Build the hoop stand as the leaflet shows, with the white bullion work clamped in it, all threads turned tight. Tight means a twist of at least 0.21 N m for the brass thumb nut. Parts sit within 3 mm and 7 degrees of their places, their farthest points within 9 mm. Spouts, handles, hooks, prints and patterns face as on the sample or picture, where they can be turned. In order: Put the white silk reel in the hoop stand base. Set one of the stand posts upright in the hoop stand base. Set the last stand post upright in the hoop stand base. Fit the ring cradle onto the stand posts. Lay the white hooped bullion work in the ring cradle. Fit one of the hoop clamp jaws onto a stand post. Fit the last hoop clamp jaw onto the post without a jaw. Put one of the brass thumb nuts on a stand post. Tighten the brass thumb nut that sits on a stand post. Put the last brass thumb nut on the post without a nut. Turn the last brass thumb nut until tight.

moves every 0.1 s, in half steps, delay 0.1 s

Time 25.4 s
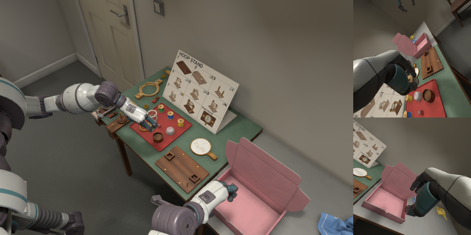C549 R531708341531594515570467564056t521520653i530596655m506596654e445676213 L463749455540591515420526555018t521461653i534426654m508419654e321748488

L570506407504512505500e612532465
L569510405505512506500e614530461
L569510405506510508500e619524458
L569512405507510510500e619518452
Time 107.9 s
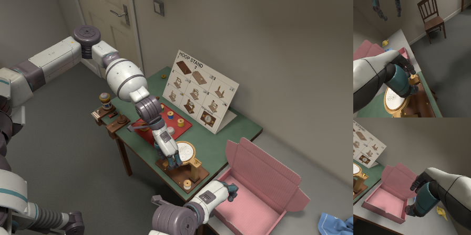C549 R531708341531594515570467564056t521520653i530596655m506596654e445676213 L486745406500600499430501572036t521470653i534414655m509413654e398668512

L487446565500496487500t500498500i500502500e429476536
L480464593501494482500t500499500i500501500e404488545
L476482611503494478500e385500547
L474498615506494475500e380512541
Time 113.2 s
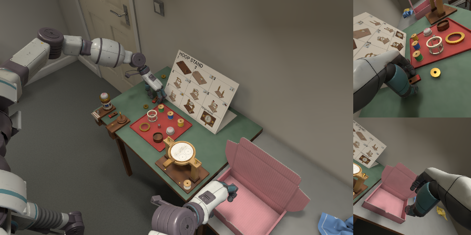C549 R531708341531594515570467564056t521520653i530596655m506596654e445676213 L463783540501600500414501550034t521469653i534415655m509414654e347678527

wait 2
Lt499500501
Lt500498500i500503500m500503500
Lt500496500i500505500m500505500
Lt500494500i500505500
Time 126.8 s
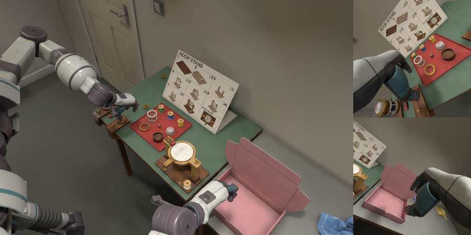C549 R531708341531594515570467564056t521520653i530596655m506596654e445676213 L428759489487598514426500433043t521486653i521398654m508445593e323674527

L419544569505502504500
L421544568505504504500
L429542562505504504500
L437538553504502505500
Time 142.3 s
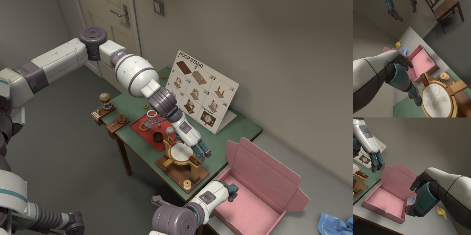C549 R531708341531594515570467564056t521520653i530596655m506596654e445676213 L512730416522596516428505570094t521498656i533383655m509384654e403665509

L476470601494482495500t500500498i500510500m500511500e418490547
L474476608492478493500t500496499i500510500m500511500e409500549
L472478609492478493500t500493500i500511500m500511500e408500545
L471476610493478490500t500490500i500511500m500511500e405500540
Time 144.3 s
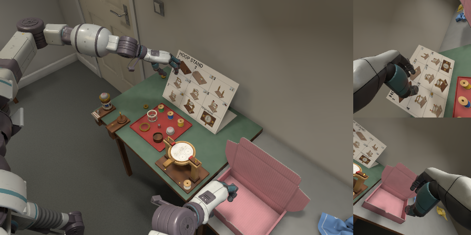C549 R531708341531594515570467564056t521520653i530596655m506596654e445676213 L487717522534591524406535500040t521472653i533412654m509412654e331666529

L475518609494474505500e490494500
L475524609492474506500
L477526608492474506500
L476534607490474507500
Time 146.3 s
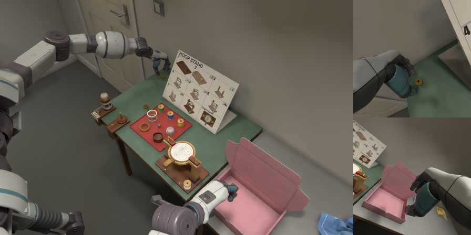C549 R531708341531594515570467564056t521520653i530596655m506596654e445676213 L471774593501600499428501430040t521472653i533412654m509412654e355681526

hold
hold
L502504499
L503508498
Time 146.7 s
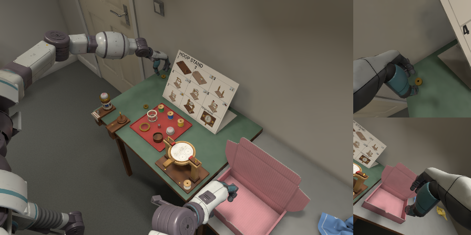C549 R531708341531594515570467564056t521520653i530596655m506596654e445676213 L471774593502600500428501430040t521472653i533412654m509412654e355681526

L505512496
L506512498
L506510498
L505510496500502500500
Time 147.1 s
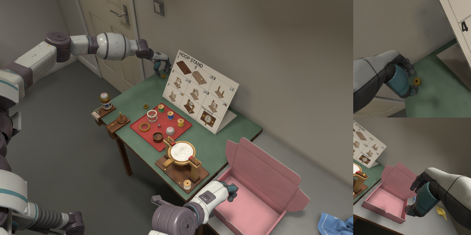C549 R531708341531594515570467564056t521520653i530596655m506596654e445676213 L472776592502600500428501430040t521472653i533412654m509412654e356683525

L505510496
L503512498
L503512498e509498498
L502514499
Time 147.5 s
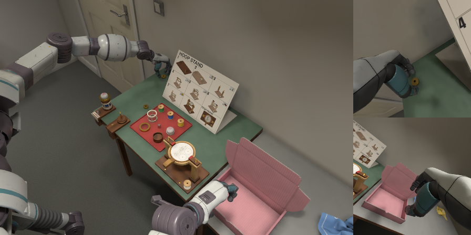C549 R531708341531594515570467564056t521520653i530596655m506596654e445676213 L473778592501600500428501431040t521472653i533412654m509412654e357683525

L502512499502500499500
L500514500
L500512500
L500512500
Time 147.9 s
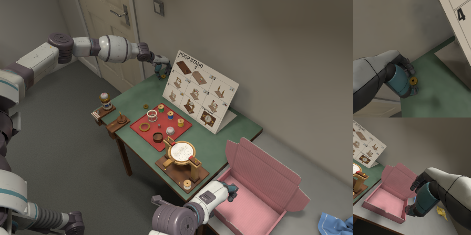C549 R531708341531594515570467564056t521520653i530596655m506596654e445676213 L473781592502600500428502431040t521472653i533412654m509412654e358684525

L500512500
L500512500
L500510500
hold
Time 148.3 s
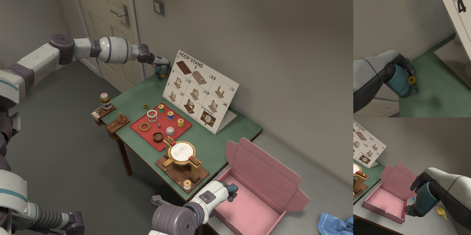C549 R531708341531594515570467564056t521520653i530596655m506596654e445676213 L473783591502600500428502431040t521472653i533412654m509412654e359685524

L500500500
hold
hold
hold
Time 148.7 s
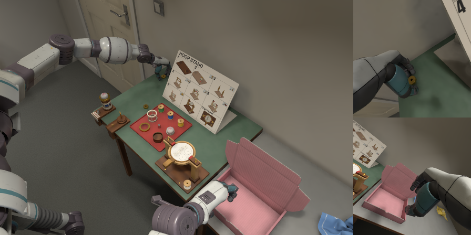C549 R531708341531594515570467564056t521520653i530596655m506596654e445676213 L473783591502600500428501431040t521473653i533412654m509412654e359685524

hold
Lt500500501
Lt500497500i500503500m500503500
Lt500495500i500505500m500504500
Lt500494500m500504500
Li500505500m500504500
Lt500496500i500505500m500504500
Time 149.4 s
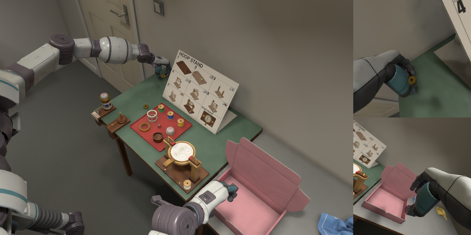C549 R531708341531594515570467564056t521520653i530596655m506596654e445676213 L473783591502600500428502431032t521468653i533416654m509416654e359685524

Lt500495500i500505500m500504500
Lt500495500i500505500m500504500
Lt500495500i500505500m500504500
Lt500500499i501500500m500505500
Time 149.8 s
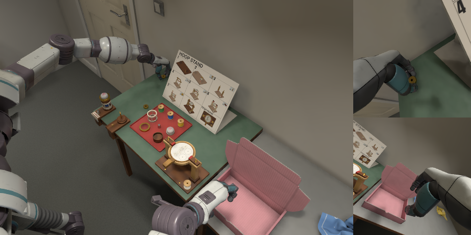C549 R531708341531594515570467564056t521520653i530596655m506596654e445676213 L473783591502600500428502431024t522465654i533421655m509420654e359685524

Lt500496499i500501500m500500499
Lt500492498i499502499m500501499
Lt501489498i499504499m500501499
Lm500503499
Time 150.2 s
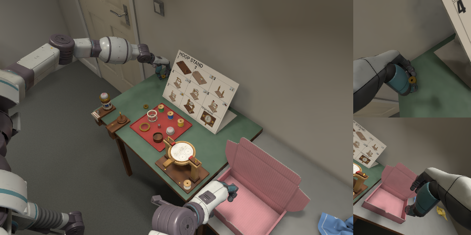C549 R531708341531594515570467564056t521520653i530596655m506596654e445676213 L473783591502600500428502431022t521464653i534422655m509420654e359685524

Li499505499m500504499
Lt501491498
hold
Lm500504498
L500498500
L500482500
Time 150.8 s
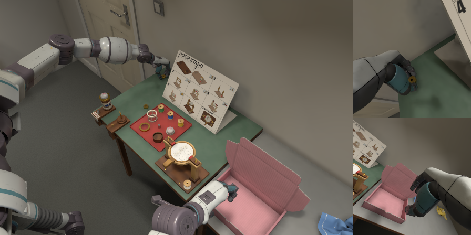C549 R531708341531594515570467564056t521520653i530596655m506596654e445676213 L473783591502600500428502431021t521463653i533422655m509421654e359685524

L500464500
L499440496503500498500
L500428487505500496500
L501412474508500494500
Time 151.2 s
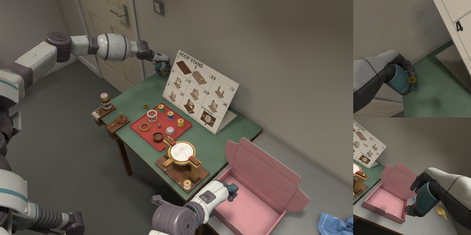C549 R531708341531594515570467564056t521520653i530596655m506596654e445676213 L473775591503600502428503431021t521463653i533422655m509421654e356682525

L504406462511500492500
L503408445513500490500e440462510
L505412431514500489500e439466506
L505422418515500486500e442476504
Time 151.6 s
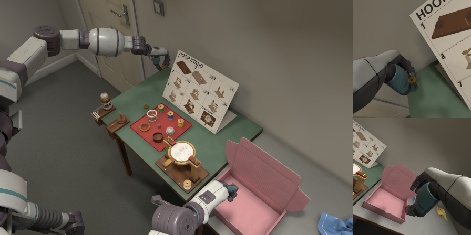C549 R531708341531594515570467564056t521520653i530596655m506596654e445676213 L474756583509599510428513431021t521463653i533422655m509421654e345675528

L507430410515500486500e448484502
L507444404513500485500e460490500
L509450400512500486500
L508456396510502487500
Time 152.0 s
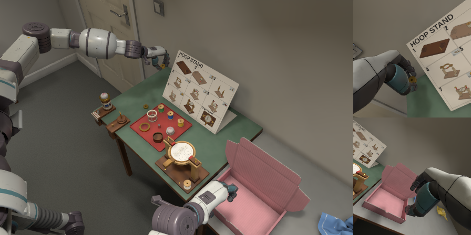C549 R531707341531594515570467564056t521520653i530596655m506596654e445676213 L475741563521595522431530434021t521463653i533422655m509421654e333671528

L509464393509502488500
L509468393508502487500
L510472392504500489500
L509476390501500492500e511502502
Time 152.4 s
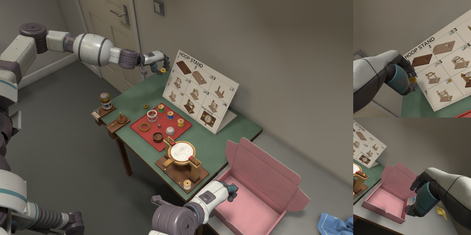C549 R531708341531594515570467564056t521520653i530596655m506596654e445676213 L477734541529592527434540436021t521463653i533422655m509421654e331672528

L511480389500502493500e521502501
L512482390496502495500e528504501
L512486390493502498500e533508500
L512488390491502502500e544508499
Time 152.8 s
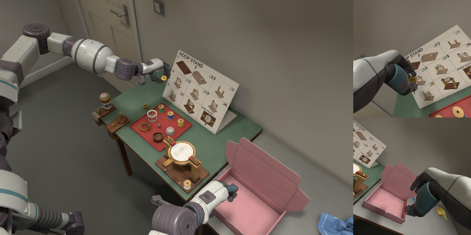C549 R531708341531594515570467564056t521520653i530596655m506596654e445676213 L479730522533591526435542436021t521463653i533422655m509421654e334673528

L512492390491502504500e552508498
L515494388488502507500e560510497
L514496389487500510500e566510495
L515498391487500512500e575508493
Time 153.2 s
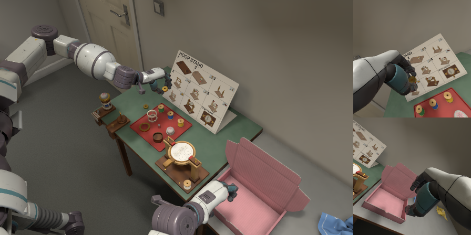C549 R531708341531594515570467564056t521520653i530596655m506596654e445676213 L481729499531593519434535434021t521463653i533422655m509421654e344674528

L515498391485502514500e580508489
L516502389485502517500e589508485
L516502389486500518500e594508481
L516506389489500518500e599510475
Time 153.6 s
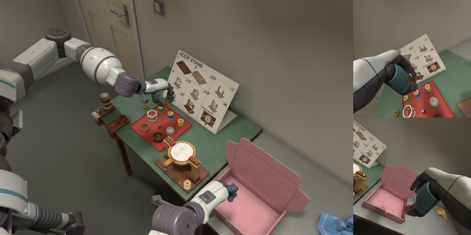C549 R531708341531594515570467564056t521520653i530596655m506596654e445676213 L483729474520598508430520431021t521463653i533422655m509421654e364677525

L515510391489500518500e600512469
L515512391490500520500e601514464
L513516395492500519500e600516459
L512518403494500515500e590516459
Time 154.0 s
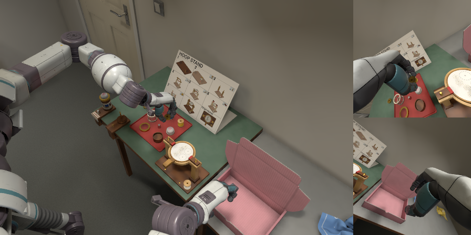C549 R531708341531594515570467564056t521520653i530596655m506596654e445676213 L485731454509600502429508430021t521463653i533422655m509421654e379679520

L510524417497500512500e577518462
L510522437e556516468
L506524455498502504500
L502518476
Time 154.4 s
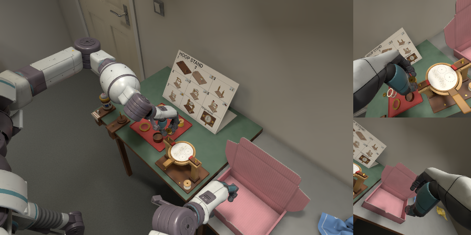C549 R531708341531594515570467564056t521520653i530596655m506596654e445676213 L487736439502600500428502430021t521463653i533422655m509421654e395682512

hold
L500498500500500500500
hold
hold
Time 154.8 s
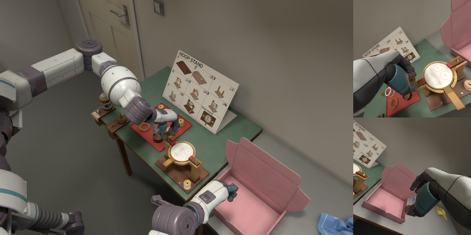C549 R531708341531594515570467564056t521520653i530596655m506596654e445676213 L487737437501600500428501431021t521463653i533422655m509421654e397684510

L499502498
L499504498500498500500
L496508498
L496508498500498500500
L497508500
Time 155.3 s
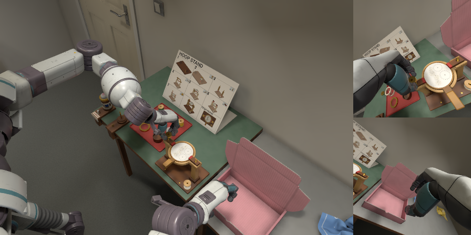C549 R531708341531594515570467564056t521520653i530596655m506596654e445676213 L487738436501600500429501430021t521463653i533422655m509421654e397684510

L500506500
L500508500
L500508500
L500508500
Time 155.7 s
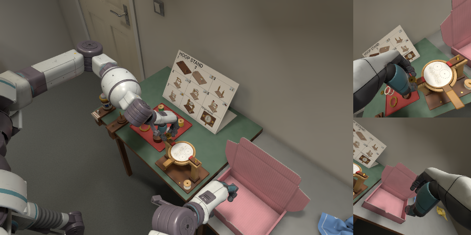C549 R531708341531594515570467564056t521520653i530596655m506596654e445676213 L486740436501600500429501430021t521463653i533422655m509421654e397685510

L500508500
L500508500
L500510500
L500508500
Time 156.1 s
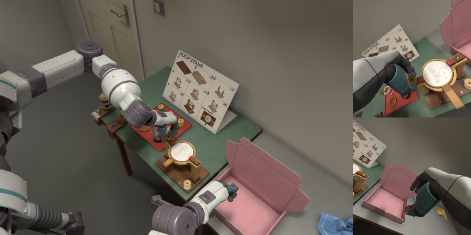C549 R531708341531594515570467564056t521520653i530596655m506596654e445676213 L486741436501600500429501430021t521463653i533422655m509421654e397686510

L500508500
L500506500
hold
L500500500
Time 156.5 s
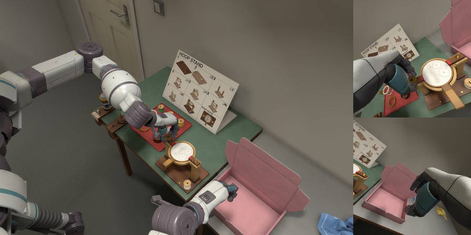C549 R531708341531594515570467564056t521520653i530596655m506596654e445676213 L487742436501600500429501430021t521463653i533423655m509421654e397687510

hold
hold
hold
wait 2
L500500500501518502500
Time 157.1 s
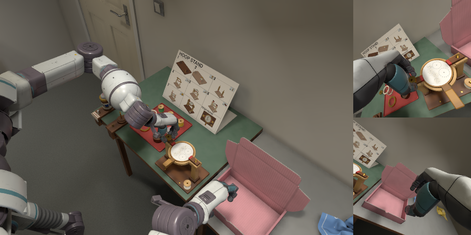C549 R531708341531594515570467564056t521520653i530596655m506596654e445676213 L487742436501600500429501430021t521463653i533422655m509421654e397687510

L500500500501540502500
L498500501500568500500e436476538
L497500502497588500500t500492498i500505498m499503500
L496500501497598500500e416466544
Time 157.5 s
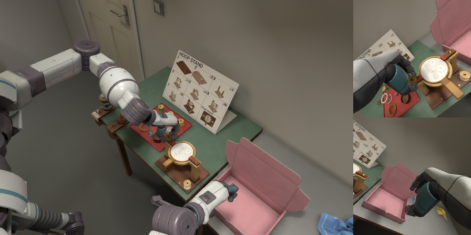C549 R531708341531594515570467564056t521520653i530596655m506596654e445676213 L487742436500600501414501449021t522463653i533423655m509421654e391685513

L496502501497598500500
L498502501497590500500
L498502501496582501500e466460518
L500500503496576501500
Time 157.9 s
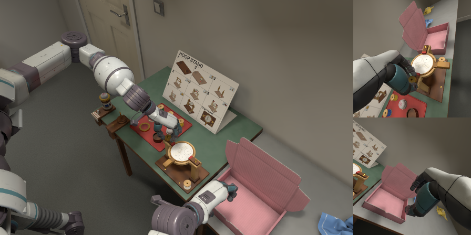C549 R531708341531594515570467564056t521520653i530596655m506596654e445676213 L486742436500600501401500512021t522463653i534423654m508421654e378678520

L501500502496572501500e498462507
L502502503497568500500
L502500503497568500500
L500500503498570501500
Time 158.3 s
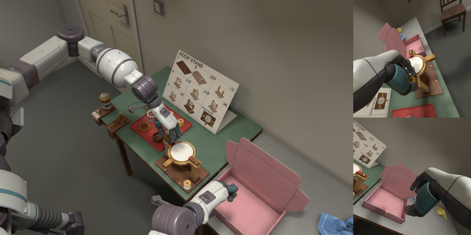C549 R531708341531594515570467564056t521520653i530596655m506596654e445676213 L486742436500600500422500563020t522463653i534423654m508421654e377671522

L501500502497572502500e535502486
L500500500497576502500
L503500500498584501500
L502502499498590501500e572522465
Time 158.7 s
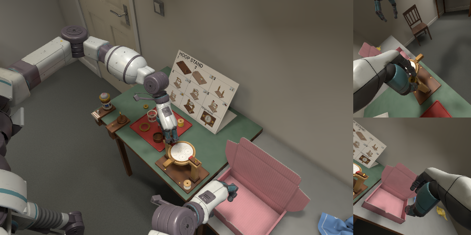C549 R531707341531594515570467564056t521520653i530596655m506596654e445676213 L486742437500600500456500590021t522463653i534423654m508421655e382672519

L503500500498596501500
L503500500500600503500e592508450
L502500499501602502500
L502500499501596502500e589496442
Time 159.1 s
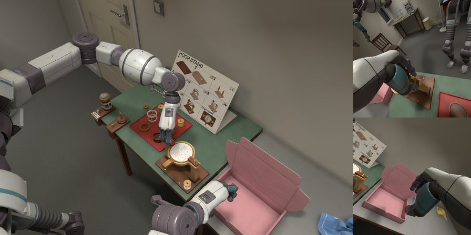C549 R531708341531594515570467564056t521520653i530596655m506596654e445676213 L486743437500600499519501598020t522463653i534423654m508421655e397677512

L502500499502580503500
L502498499502556503500
L500500500501530502500t499492498m501504498
hold
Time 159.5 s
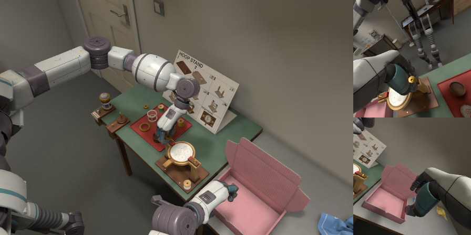C549 R531708341531594515570467564056t521520653i530596655m506596654e445676213 L486742437499600500569501572020t522463653i534423654m508421655e411676502

L500500500
hold
Lt500492498i499504499
L500500500501502502500t500496499i500502499m500502499
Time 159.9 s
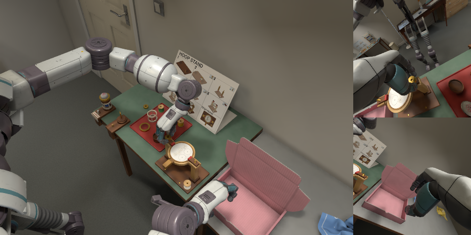C549 R531708341531594515570467564056t521520653i530596655m506596654e445676213 L486743437499600500571501571021t521463653i534423654m509421654e412676502

Lt500501500i500499500m500499500
L500500500500488500500
L500500500500464500500t500501500i500499500m500499500e473498523
L498500501500434500500t500501500i500499500m500499500
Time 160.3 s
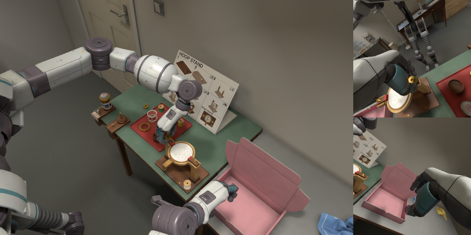C549 R531708341531594515570467564056t521520653i530596655m506596654e445676213 L486743437499600501569501572023t521464653i534422654m509419654e411676502

L498498501502408499500t500502500i500498500m500498500e423498554
L498496501500394497500t500504500i500496500m500496500
L498496501500390497500i500496500m500496500e399488559
L497500500498396497500m500498500
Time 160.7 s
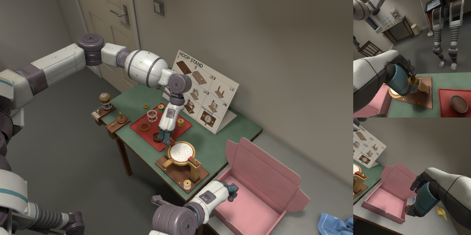C549 R531708341531594515570467564056t521520653i530596655m506596654e445676213 L486742437498600502520499598028t521466653i535419654m509417654e399676511

L500496500498404497500i500498500e419476542
L502496499498412497500i499499500
L502496499498422497500i499499500
L498500497498430497500e461474517
